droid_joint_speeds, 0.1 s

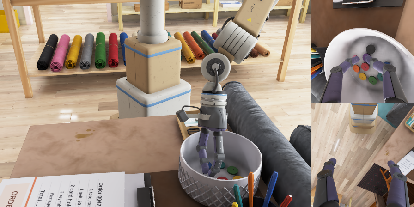R joints 125 -12 -99 75 -84 37 86, 347 2 438, 0 0 -100, 0 100 0, 126, tips 0 -74 146, 0 74 147. L joints -10 56 -3 73 -33 -34 119, 307 653 50, 31 33 -89, -26 -87 -41, 13, tips 0 15 146, 0 -14 146. Torso joints 610. Camera 727 1023 538, -51 -70 -49, -81 59 0

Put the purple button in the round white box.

[0.00, 0.00, 0.00, 0.00, 0.00, 0.00, 0.00, 0.00, 0.000, 0.000, 0.000, 0.000, 0.000, 0.000, -0.54, 0.41, 0.53, 0.75, -0.50, -0.10, 0.72, 0.61, 0.000, 0.087, 0.004, 0.000, -0.090, 0.000, -0.001]
